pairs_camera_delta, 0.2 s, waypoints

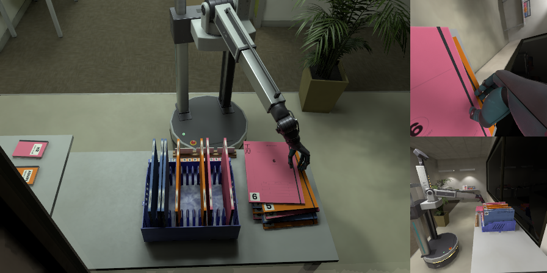R 432 142 1558, -17 94 29, 95 9 29, 26, tips 15 27 122, 21 69 123, 4 68 123, -13 69 120, -28 71 108. Base. Camera 1359, 3 -65 -76

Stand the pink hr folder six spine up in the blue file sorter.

position x=-29 y=-1 z=+0 grip=-1 thumb thumb_x=+0 thumb_y=+0 thumb_z=+0 index index_x=+1 index_y=-1 index_z=+0 little little_x=+0 little_y=+0 little_z=+0 | base forward=+0 left=+0 turn_left=+0.0
